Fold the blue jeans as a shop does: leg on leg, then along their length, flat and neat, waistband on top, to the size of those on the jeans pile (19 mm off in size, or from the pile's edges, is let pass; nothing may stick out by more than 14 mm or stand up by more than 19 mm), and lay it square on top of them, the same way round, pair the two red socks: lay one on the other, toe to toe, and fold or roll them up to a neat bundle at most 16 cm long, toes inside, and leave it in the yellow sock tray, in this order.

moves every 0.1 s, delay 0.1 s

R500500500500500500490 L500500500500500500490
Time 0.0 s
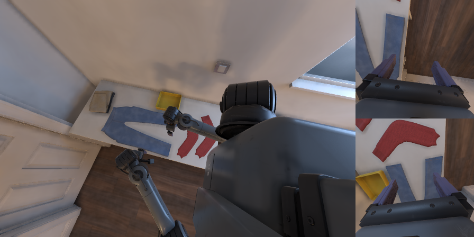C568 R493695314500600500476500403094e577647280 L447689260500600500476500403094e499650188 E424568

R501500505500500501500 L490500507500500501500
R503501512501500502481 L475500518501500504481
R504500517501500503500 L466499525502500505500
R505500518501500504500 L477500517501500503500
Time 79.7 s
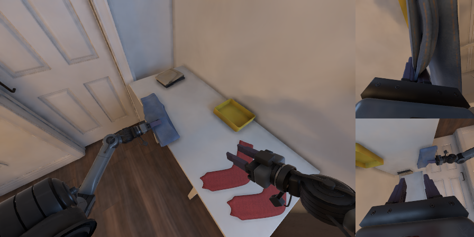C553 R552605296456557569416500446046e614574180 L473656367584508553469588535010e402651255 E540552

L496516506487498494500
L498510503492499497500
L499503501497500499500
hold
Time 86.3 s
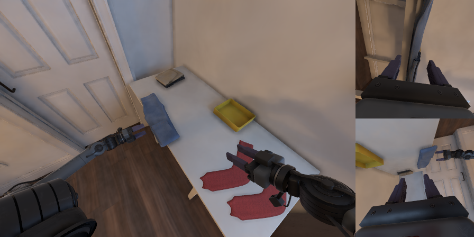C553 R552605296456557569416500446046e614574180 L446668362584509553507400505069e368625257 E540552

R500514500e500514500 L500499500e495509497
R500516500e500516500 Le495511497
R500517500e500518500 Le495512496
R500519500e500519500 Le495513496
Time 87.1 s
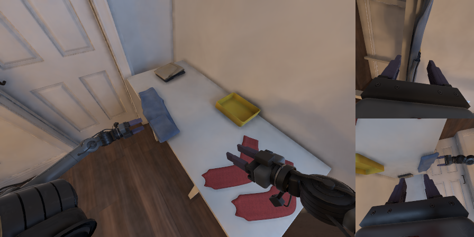C553 R552605296456557569416500446046e614574180 L446653361584509553507400505069e365620254 E540552

R500514500e500514500 Le497511498
R500512500e500511500 L500501500e498508499
R500508500e500508500 Le499506499
R500504500e500505500
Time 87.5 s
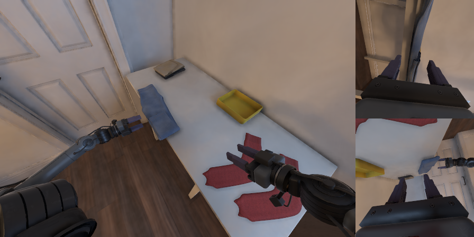C553 R552605296456557569416500446046e614574180 L446647362584509553507400505069e363618253 E540552

R500502500
hold
hold
L500500500482498488500
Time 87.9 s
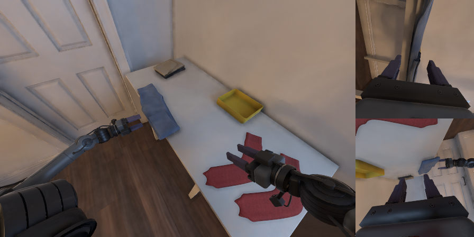C553 R552605296456557569416500446046e614574180 L446646362584509553507400505069e363618253 E540552

L500500500463496477500
L500501500458495473500
L501500500458496473500
L500500500457496473500
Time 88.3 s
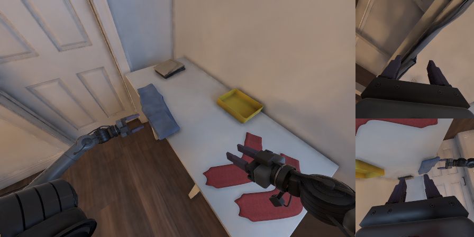C553 R552605296456557569416500446046e614574180 L446646362584508554474419553069e367623251 E540552

L499500500457496473500
L500501500458496473500
L500500500458495473500
L500500500457496473500
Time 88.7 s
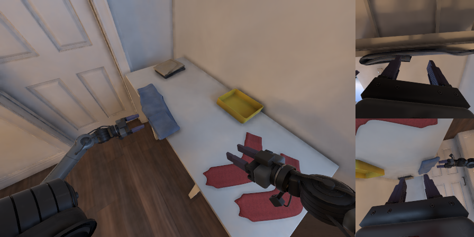C553 R552605296456557569416500446046e614574180 L446646362584508554448485584069e373630249 E540552

L500500500457496473500
L500500501458496474500
L501500500458496473500
L500500500458495473500
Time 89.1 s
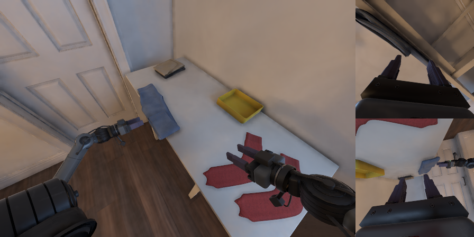C553 R552605296456557569416500446046e614574180 L446646362584509554452559565069e379637249 E540552

L500500500458495473500
L500500500458496473500
L499500503460497475500
L491501517476498484500
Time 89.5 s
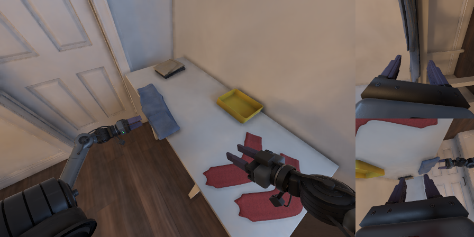C553 R552605296456557569416500446046e614574180 L446646362584509554484598509069e386642249 E540552

L484502531493499494496
L484501535
L488501533500500500493
L494501527
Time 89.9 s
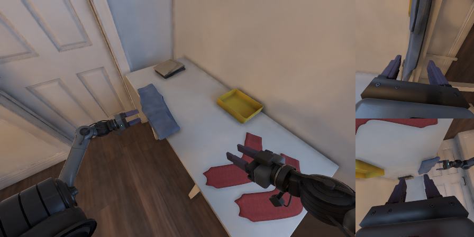C553 R552605296456557569416500446046e614574180 L440646374584508553494600495069e386641260 E540552

L501501521501500500500
L510501518
L517500517
L519500516
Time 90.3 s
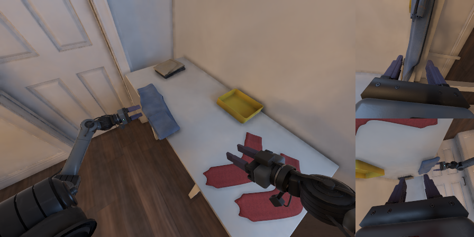C553 R552605296456557569416500446046e614574180 L442647384584507553494600496062e386639271 E540552

L516499514
L508494508499499501500
L501489503498499502500
L498484501498500503500
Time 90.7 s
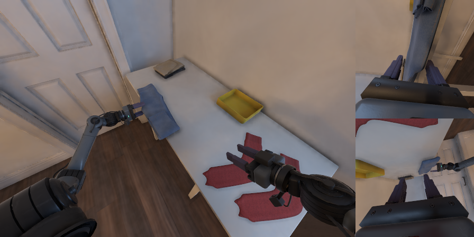C553 R552605296456557569416500446046e614574180 L447645389584508554493600495062e389639276 E540552

L497480502498500504500e490491505
L496480507498500504500e488488510
L494483511497500505500e490486515
L494490515497500504500
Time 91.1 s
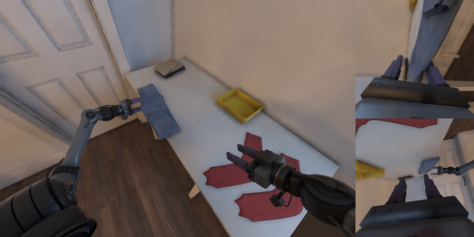C553 R552605295456557569416500446046e614574180 L446636391583515553487599491062e385635279 E540552

L495496517
L497500518500500501500
L498501518500500501500
L499500518
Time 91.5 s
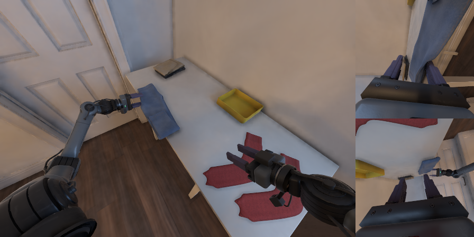C553 R552605296456557569416500446046e614574180 L444635399583519553484598489062e384630287 E540552

L499499519
L499500519
L499501519
L500500519
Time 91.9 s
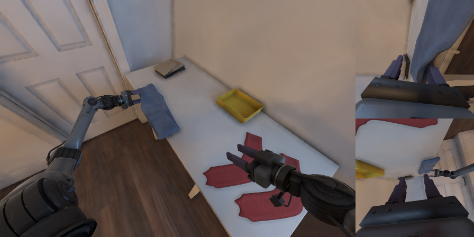C553 R552605296456557569416500446046e614574180 L443635407583519553484598489062e385625294 E540552

L500500519
L499500518
L499500518
L499500519
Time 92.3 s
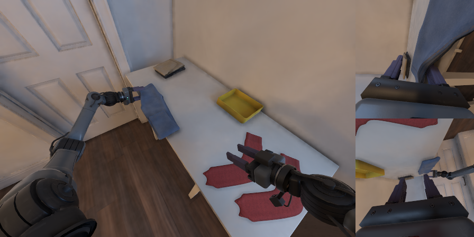C553 R552605296456557569416500446046e614574180 L443635415583519553484598489062e387620302 E540552

L499500519
L499500518
L499500517
L499500511
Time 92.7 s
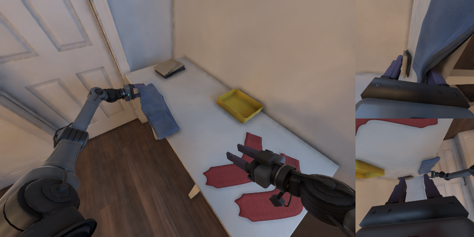C553 R552605296456557569416500446046e614574180 L443635423583519553484598489062e391613311 E540552

hold
hold
hold
L500500508
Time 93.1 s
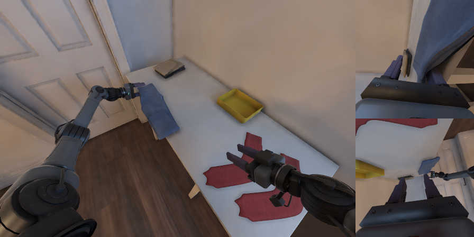C553 R552605295456557569416500446046e614574180 L442635425583519553484598489062e393610314 E540552

L500500516
L500498519500500500500
L499500518
L498500517
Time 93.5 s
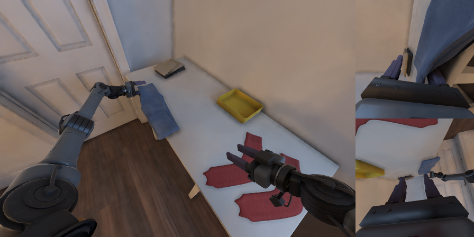C553 R552605296456557569416500446046e614574180 L443635431583519553484598489062e398603320 E540552

L498500516
L498500511
hold
L500502501
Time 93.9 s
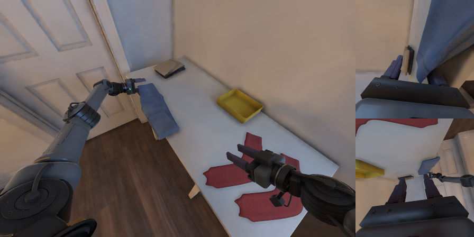C553 R552605296456557569416500446046e614574180 L442635437583519553484598489062e406595327 E540552

hold
hold
hold
hold
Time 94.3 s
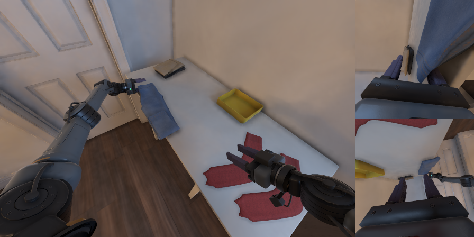C553 R552605296456557569416500446046e614574180 L442635437583519553484598489062e406595327 E540552

L500502500500500500488
L500503500501500499475
L500504500
L499504499500500499463
L500504499
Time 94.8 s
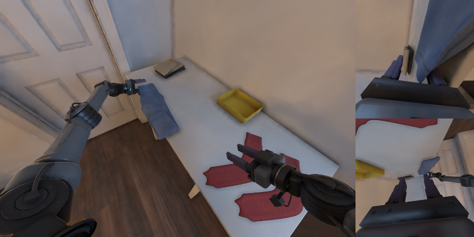C553 R552605296456557569416500446046e614574180 L441636437583518553485598490053e407596327 E540552

L500504500501500500473
L499504500501500499500
L499504500500500499494
L500504500500500499494
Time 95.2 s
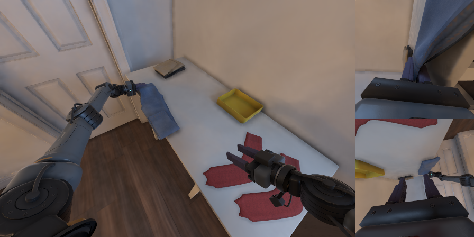C553 R552605296456557569416500446046e614574180 L441638437583517553486599491013e408597327 E540552

L500503500501500499495
L500502500501500500495
L499500500500500500495
hold
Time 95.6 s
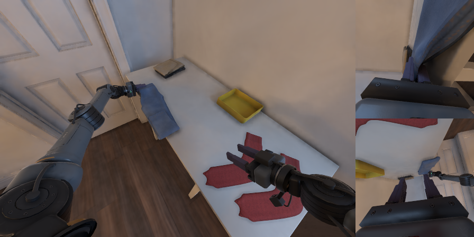C553 R552605296456557569416500446046e614574180 L441639437583516553487599491011e409598327 E540552

hold
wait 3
L501494499506501503500
L502488498513502506500
L502485497515502506500e483503493
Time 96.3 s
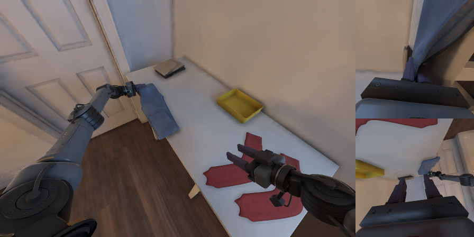C553 R552605296456557569416500446046e614574180 L441638437583515553485599495011e408597327 E540552

L503484496514502506500e483505491
L503484495514502507500
L504484494515502507500
L504483493515502507500
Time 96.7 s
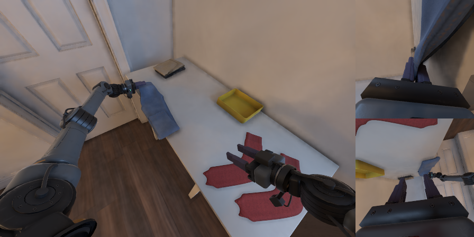C553 R552605295456557569416500446046e614574180 L442632435583512554475595517011e401599323 E540552

L504482493514502507500
L505481492514502507500
L506480490515502507500
L506481488515501507500
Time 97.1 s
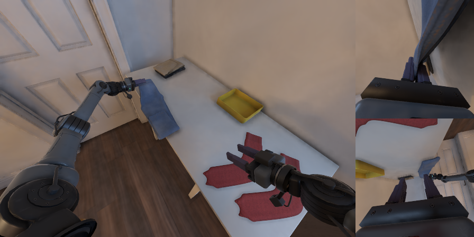C553 R552605296456557569416500446046e614574180 L445624432584510554466586538011e393604318 E540552

L507481487514501507500
L508481486514502507500
L509482486515502507500
L509483486515501507500
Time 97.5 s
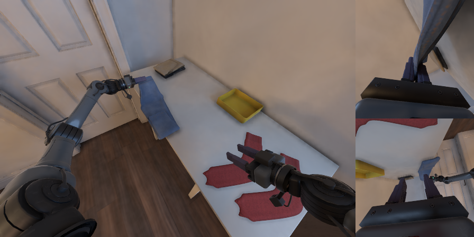C553 R552605295456557569416500446046e614574180 L448615426584507554458571557011e387607311 E540552

L510485484514501507500
L511487482514501508500
L512487481514501509500
L513487479513501509500
